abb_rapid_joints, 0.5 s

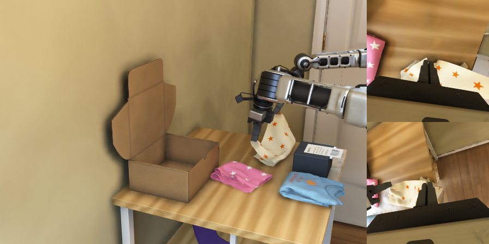R joints 89 45 -94 84 -88 61 23, 574 -195 116, 30 28 -91, 30 -93 -19, 2. L joints 92 2 -107 62 91 -70 73, 549 -15 64, 18 -1 -98, 21 -98 5, 2. Torso joints 359. Base. Camera -257 1237 652, 64 -69 -34, -74 -68 0
T_ROB_R: MoveAbsJ [89.4,45.0,-94.1,83.9,-88.0,60.9,22.6], vmax, fine, tool0;
T_ROB_R: g_MoveTo 2.5;
T_ROB_L: MoveAbsJ [92.0,2.2,-107.4,62.2,91.0,-70.1,73.5], vmax, fine, tool0;
T_ROB_L: g_MoveTo 2.0;
Set_torso [358.8];
Set_base [0.0,0.0,0.0];

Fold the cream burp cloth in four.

T_ROB_R: MoveAbsJ [91.1,44.0,-94.9,83.1,-88.7,59.6,23.3], vmax, fine, tool0;
T_ROB_R: g_MoveTo 0.0;
T_ROB_L: MoveAbsJ [98.4,8.2,-108.1,77.0,84.0,-68.1,86.4], vmax, fine, tool0;
T_ROB_L: g_MoveTo 1.7;
Set_base [0.0,0.1,0.0];
